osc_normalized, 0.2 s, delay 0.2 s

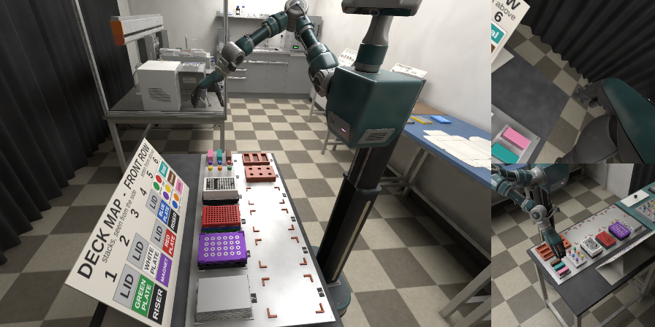R 512 -324 274, 0 0 -100, 100 0 0, 96, tips 15 -12 123, 21 106 124, 4 106 125, -13 107 122, -28 104 102. Base. Camera 568 649 613, -20 -81 -55, -98 20 5

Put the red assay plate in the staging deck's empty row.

[0.003, 0.001, -0.001, 0.000, 0.000, 0.000, -1.00, 0.000, 0.000, 0.000, 0.000, 0.000, 0.000, 0.000, 0.000, 0.000, 0.000, 0.000, 0.000, 0.000, 0.000, 0.000, 0.046, 0.230, 0.047]
